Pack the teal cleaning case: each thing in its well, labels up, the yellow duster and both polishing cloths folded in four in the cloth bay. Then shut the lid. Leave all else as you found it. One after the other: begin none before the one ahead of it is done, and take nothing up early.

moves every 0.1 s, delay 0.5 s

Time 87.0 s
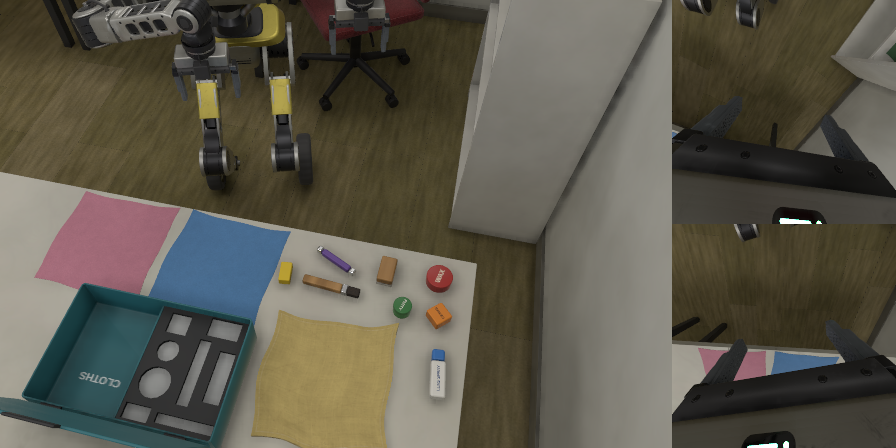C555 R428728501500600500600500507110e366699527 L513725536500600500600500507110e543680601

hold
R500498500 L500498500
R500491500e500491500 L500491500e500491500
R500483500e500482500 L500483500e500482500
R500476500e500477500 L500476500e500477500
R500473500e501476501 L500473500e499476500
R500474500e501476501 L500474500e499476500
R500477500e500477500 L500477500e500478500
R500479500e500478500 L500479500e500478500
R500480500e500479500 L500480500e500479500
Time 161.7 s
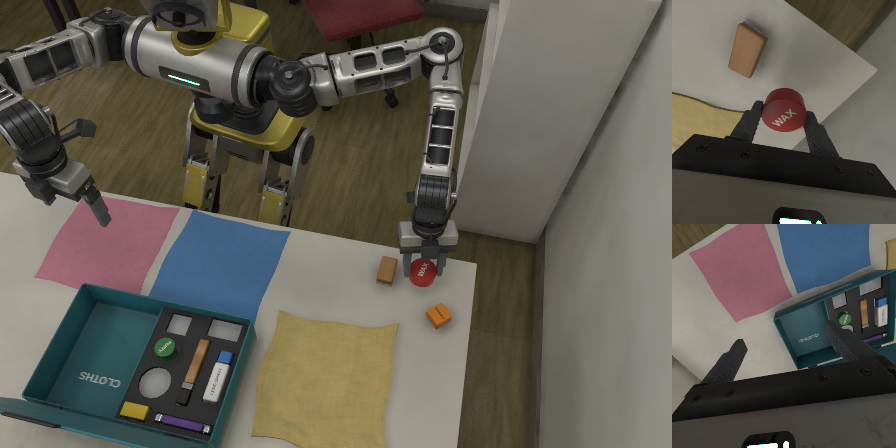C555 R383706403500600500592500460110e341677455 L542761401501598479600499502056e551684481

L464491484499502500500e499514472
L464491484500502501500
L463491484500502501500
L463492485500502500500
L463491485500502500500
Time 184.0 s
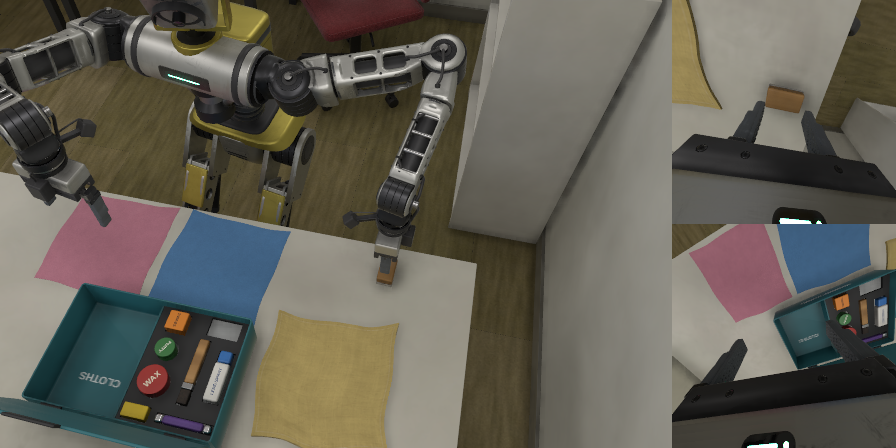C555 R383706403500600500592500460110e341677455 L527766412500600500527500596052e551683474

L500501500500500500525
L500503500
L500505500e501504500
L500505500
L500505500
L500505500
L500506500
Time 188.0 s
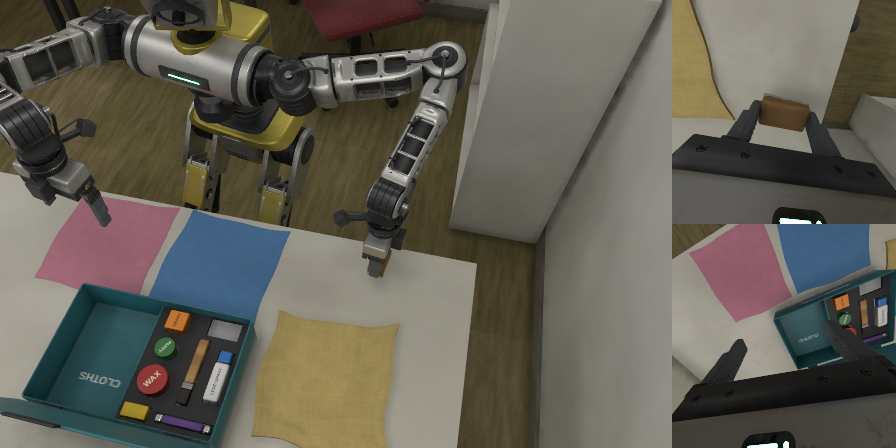C555 R383706403500600500592500460110e340676455 L520761409500600499539501592061e552685470

L469485485500516500500
L469486486500516500500
L469488486500516500500
L469490485500516500500
L469493485500516500500
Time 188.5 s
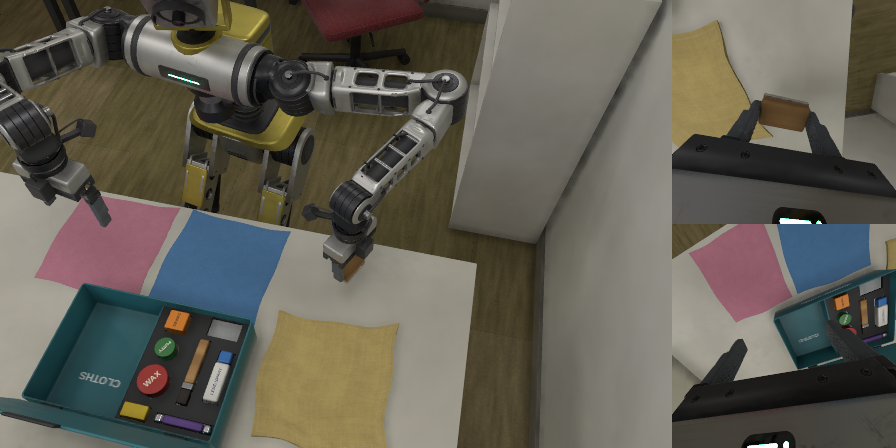C555 R383706403500600500592500460110e340676455 L502753400500600500566500575061e550692452

L469496485500516500500
L469498485500516500500
L469499485500516501500
L469500485499516501500
L469501486499516500500
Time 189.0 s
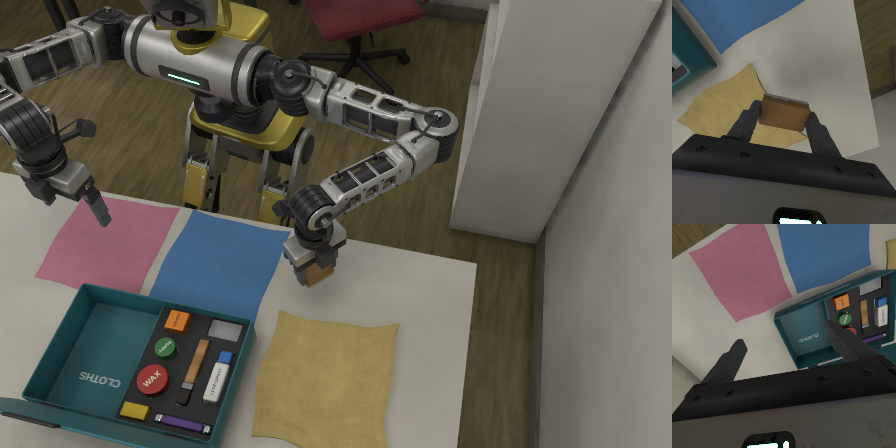C555 R383706403500600500592500460110e340676455 L487746393500600500584500555061e544697437

L469501486500516500500e472504475
L469501485500516500500
L469501485500516500500
L469501486500516500500
L470501486499516500500
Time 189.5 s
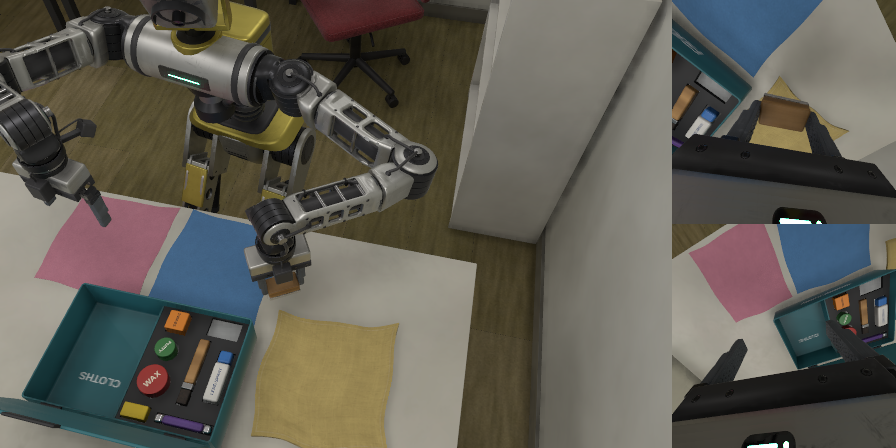C555 R383706403500600500592500460110e340676455 L470745385500600500596500527061e532703421

L472503487499515501500
L475506488500513501500
L482512491500509500500
L489516494499505500500
L495516498500503500500
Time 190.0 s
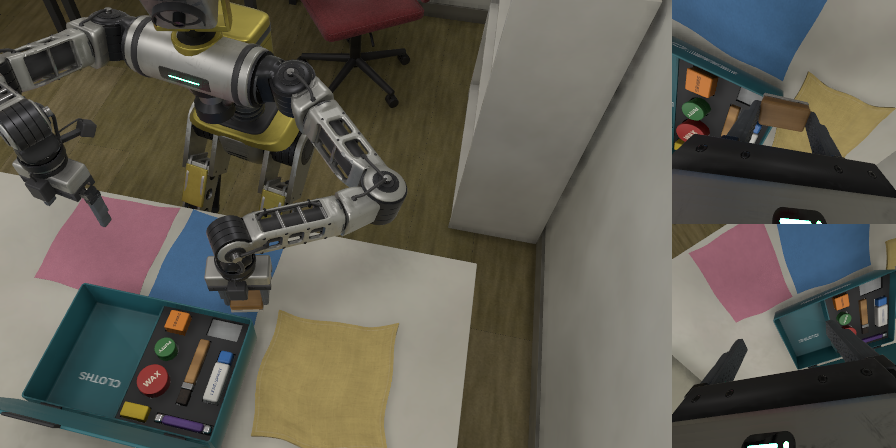C555 R383706403500600500592500460110e341677455 L454746378500600501600500498061e517705409

L498512499
L499507500
hold
hold
hold
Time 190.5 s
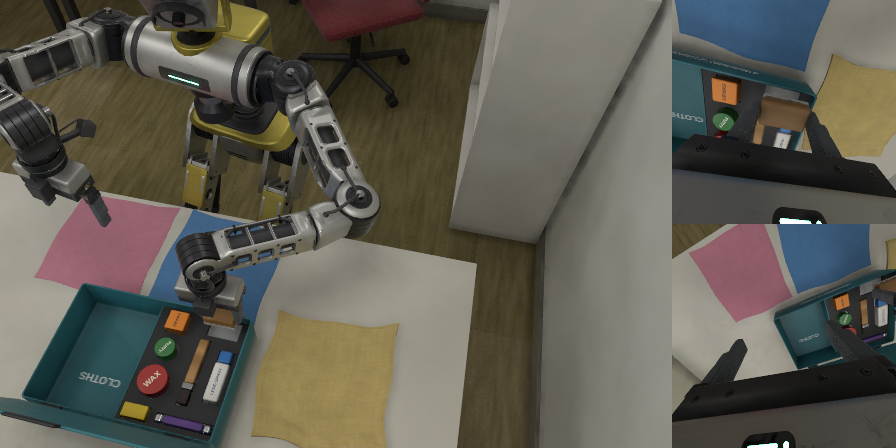C555 R383706403500600500592500460110e341677455 L442751372500600500597500477061e506709404

L501503500
L501507500
L500510500499500500500
L500510500
L500509500
L500509500
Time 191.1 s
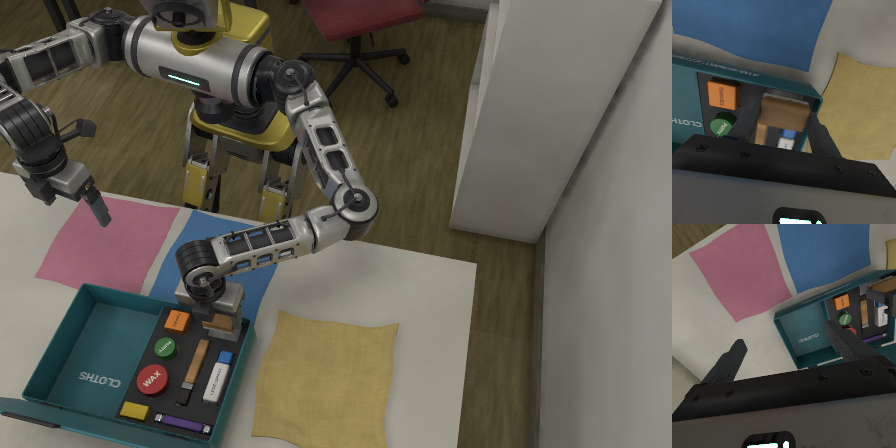C555 R383706403500600500592500460110e341677455 L442754372500600501597500477061e506709404

L500509500
L500509500
L500509500
L500508500
L500505500
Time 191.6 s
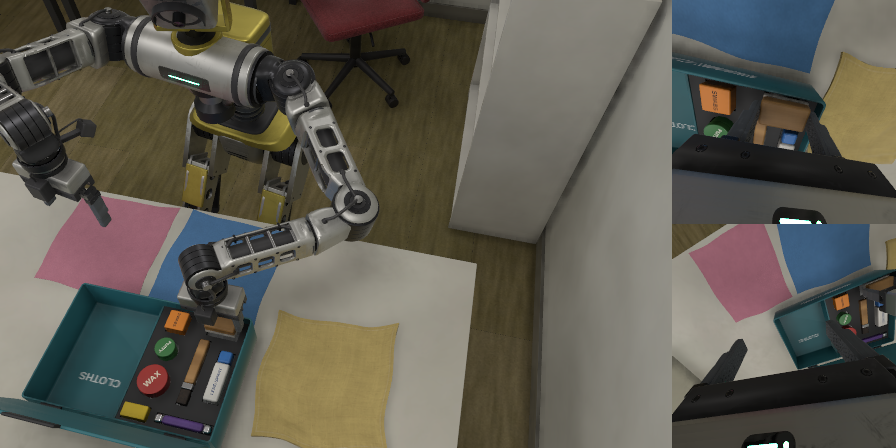C555 R383706403500600500592500460110e341677455 L442759372500600500597500477061e506711405

hold
hold
hold
L500499500500500500514
L500499500500500500508
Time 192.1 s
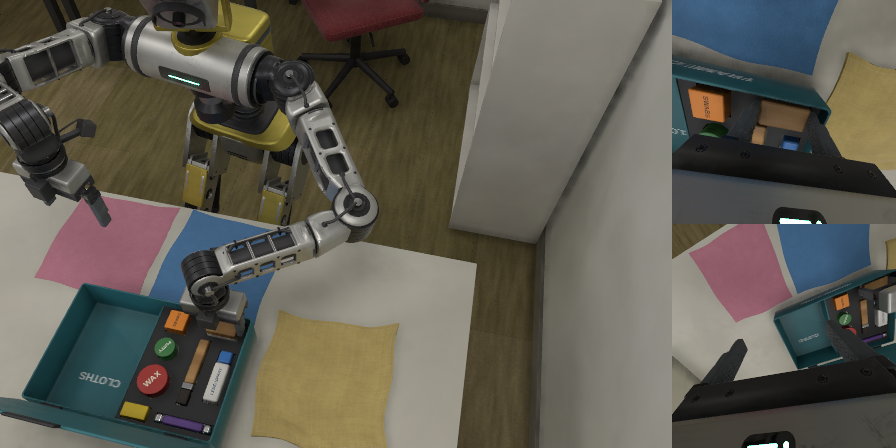C555 R383706403500600500592500460110e341677455 L442763372500600500597500477061e506713405

hold
hold
hold
hold
L500495500
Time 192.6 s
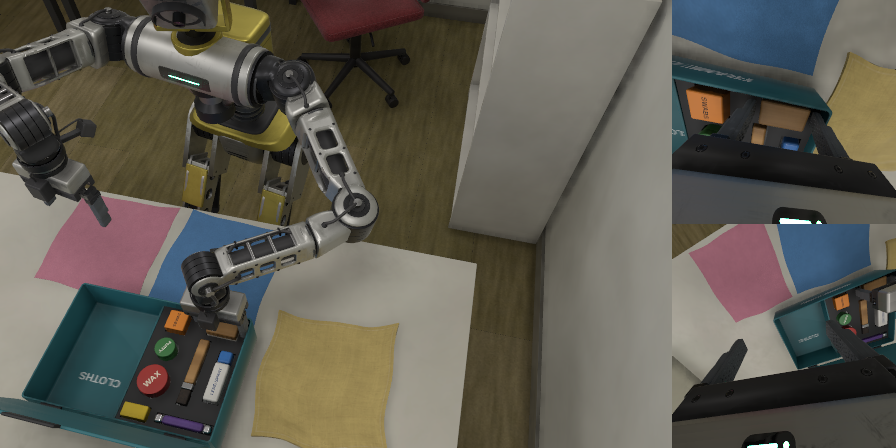C555 R383706403500600500592500460110e341677455 L442763372500600500597500477069e506713405

L500488500
L500480500e500489498
L500474500
L502467501
L506464502500502500500
L514465504501507500500
L522469507501511500500
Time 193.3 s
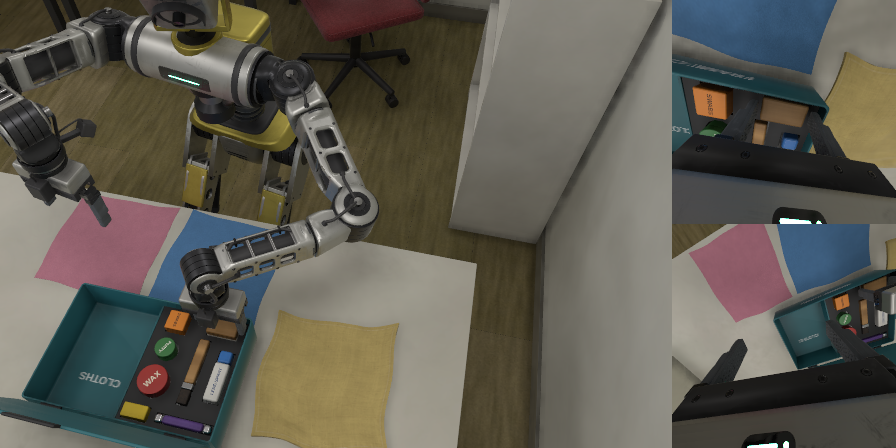C555 R383706403500600500592500460110e341677455 L442759372500600500597500477069e506711405

L528475510500514500500
L530481511500515500500
L527485509500513500500
L522488507500511500500
L516492505501508500500
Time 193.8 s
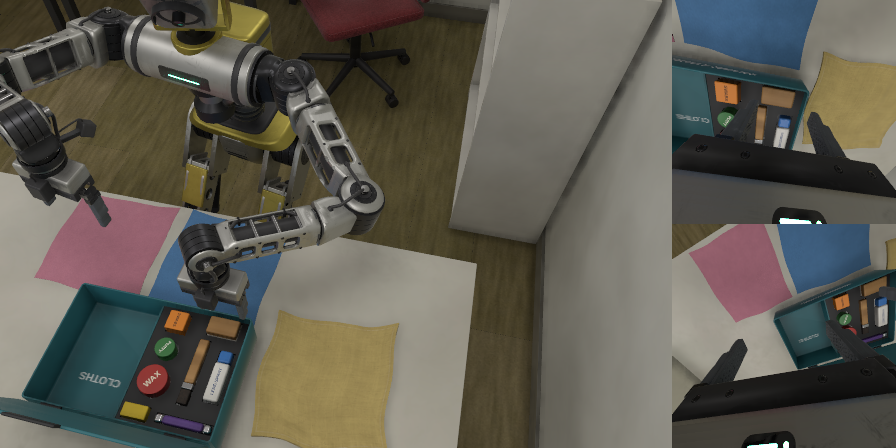C555 R383706403500600500592500460110e341677455 L448741374500600500595500468069e510704405

L511495504501505500500
L505498502
L502499500
hold
hold
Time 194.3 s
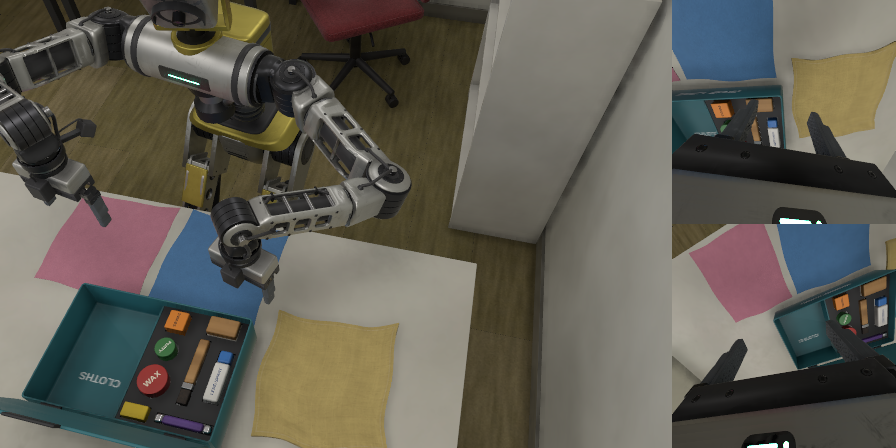C555 R383706403500600500592500460110e341677455 L460734378500600500586500449069e520701411

hold
B496500494
B490500484
B483500472
L499499501 B477501460
R499500501 B471501450
B466502441
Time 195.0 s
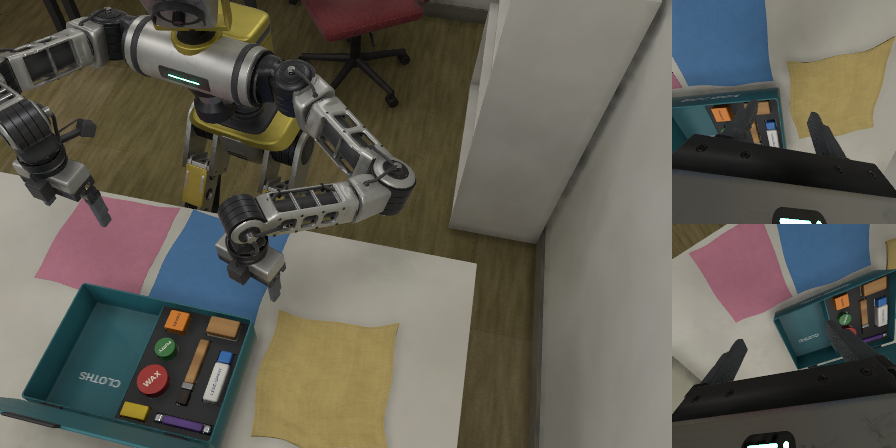C555 R383706403500600500592500460110e341677455 L462733379500600501584501446069e522701412

B462502434
L500500500500501500500 B459503427
R500500500 L499500500 B456503423
B455504421
B454504421
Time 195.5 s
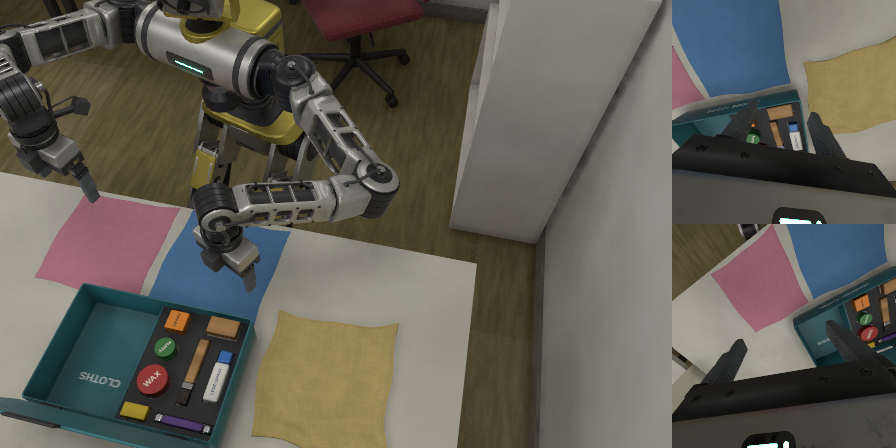C555 R373706424500600500584500446110e339677482 L447733387500600501575501434069e512701411

B455503421
B457503424
B460503429
B464502437
B468501445
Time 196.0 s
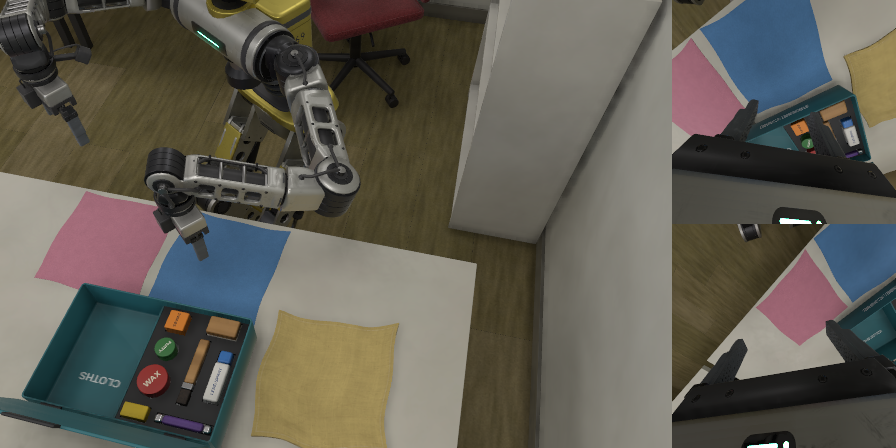C555 R365706464500600500566500425110e349677529 L425733408500600501553501415069e493701412

B474501454
L501501499 B480501464
R500500499 B486501475
R500500499 B493500487
R500500498 L501500499 B498500499
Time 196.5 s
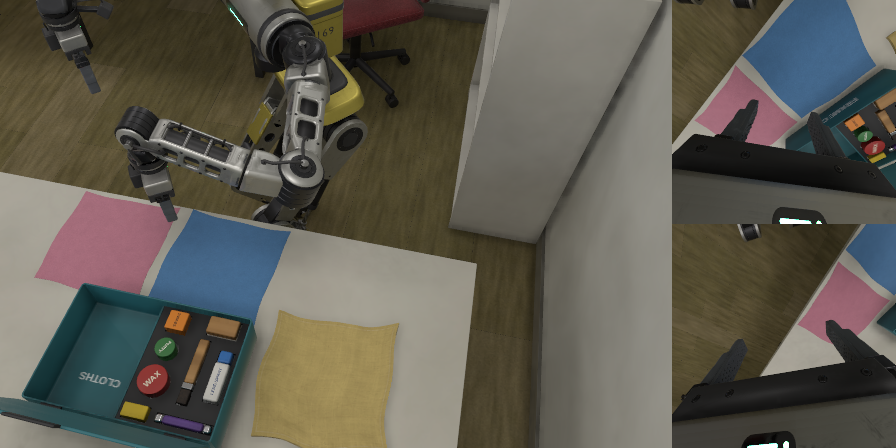C555 R366706497500600500547500412110e364677561 L412733429500600501532501405069e481701417

L500500499500499500500 B499500509
R500500499 B498500518
B496500526
L501500500 B495500535
B493499543
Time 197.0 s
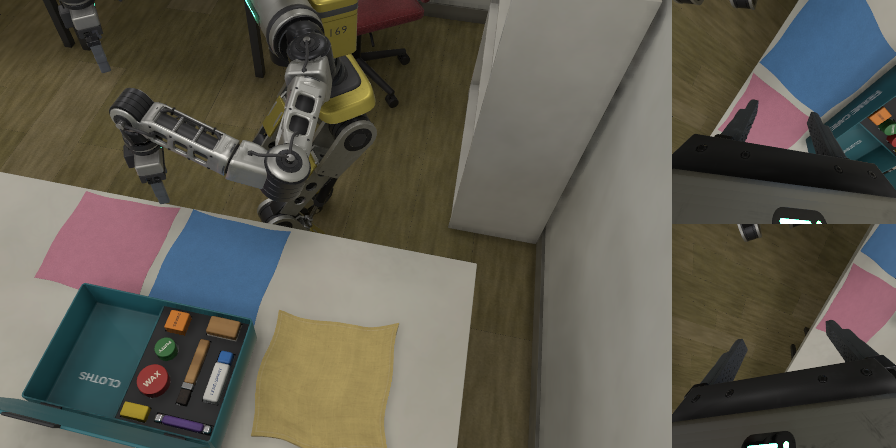C555 R369706510500600500538500407110e375677577 L409733438500600501522500403069e475701420

R501500499 B492499550
L501500500 B492500557
B491500564
B490499569
B490499574
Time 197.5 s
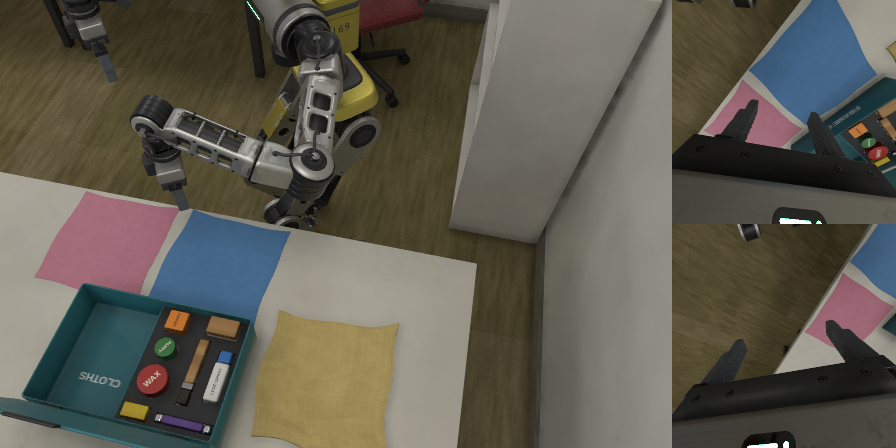C555 R375706501500600500546500411110e375677570 L421733433500600501532500405069e486701421

B490499578
R500500499 B489499581
L501500500 B488499582
B488499583
B488499584
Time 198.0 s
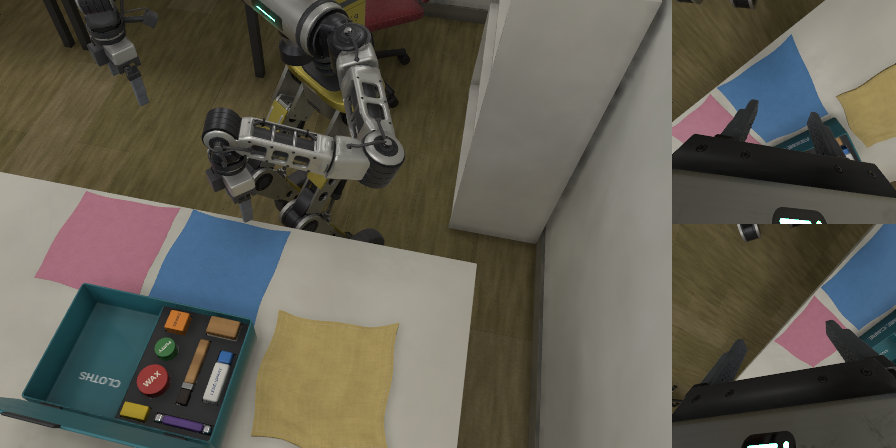C555 R396706480500600500567500426110e378676544 L457733425500600501555501416069e526701431

B489499584
B489500582
B489500578
B489499575
B490499570
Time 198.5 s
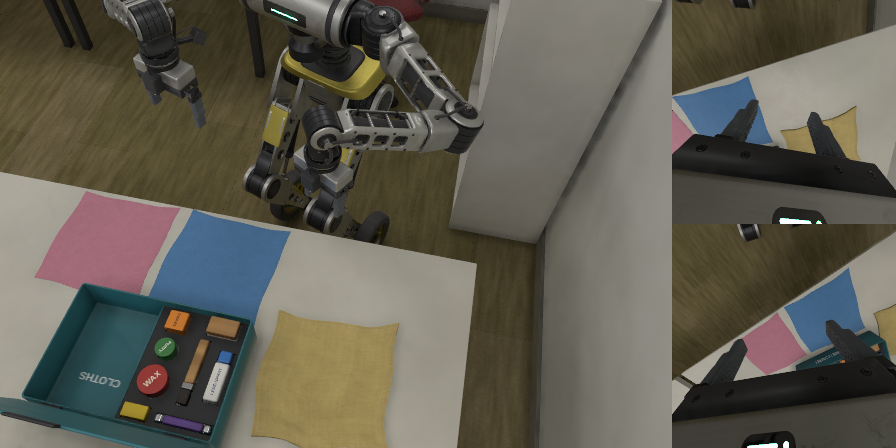C555 R426706461500600500586500450110e390676518 L501733428500600501578501437069e565701455

L499499500 B491499565
B492500559
B493500553
B494500545
B495500537
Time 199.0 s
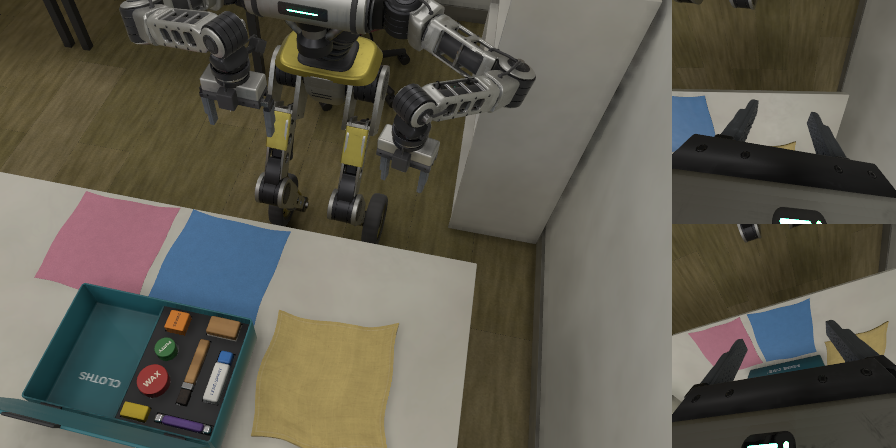C555 R458706453500600500597500476110e407676498 L540733443499600500592501461069e593701486

R499500500 L499500499 B496500528
B497500520
R499501500 B498500511
R498501500 L499500500 B501500504
R499500500 B509500499
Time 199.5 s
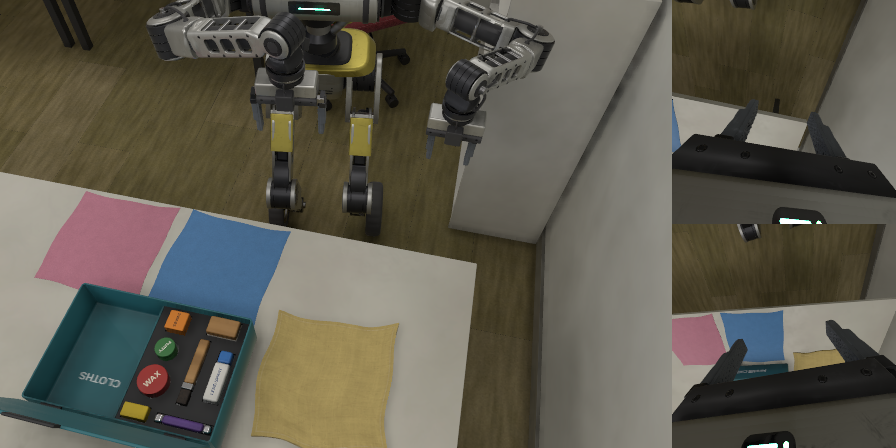C555 R480706453500600500600500494110e421676487 L562733458499600500598501479069e606701510

B520500497
B532500496
B542500495
B551499495
B558499494
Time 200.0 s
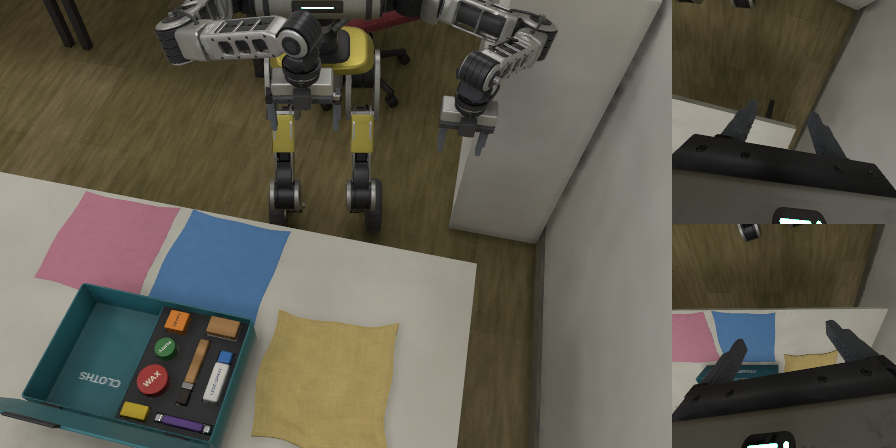C555 R483706453500600500600500498110e424677484 L565732461499600500599501483069e608701514

B563500493
B566500492
B568499492
B568499492
B565500493
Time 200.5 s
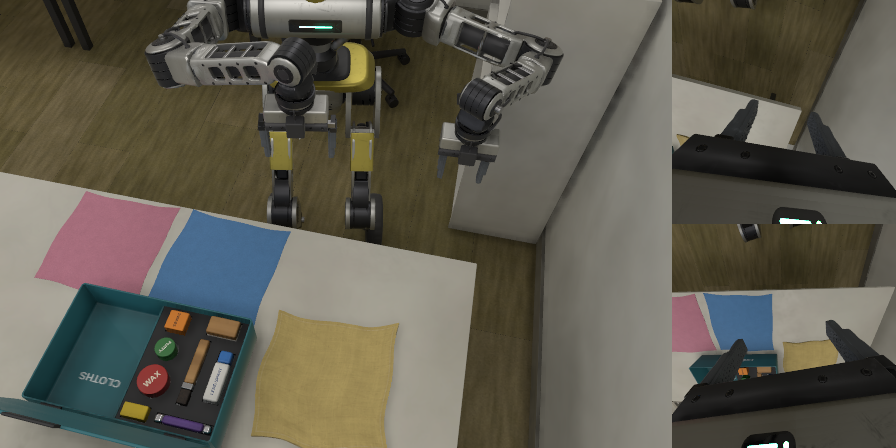C555 R481706430500600500600500496110e422677462 L563733436500600500598500481069e606701489

R500500500 B561500493
B555500494
B548499494
B539500495
B528500497
